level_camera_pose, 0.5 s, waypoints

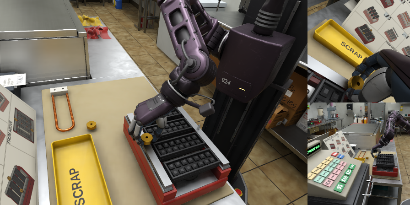R 26 369 348, 1 100 1, -96 1 -29, 20, tips 15 24 104, 20 56 105, 4 57 105, -8 34 53, -17 33 49. Base. Camera 484, 7 60 80, 99 -11 0
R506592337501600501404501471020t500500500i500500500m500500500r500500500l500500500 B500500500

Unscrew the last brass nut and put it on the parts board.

R506592337500600500479500402005t498516495i499491498m501491497r500500496l500500497
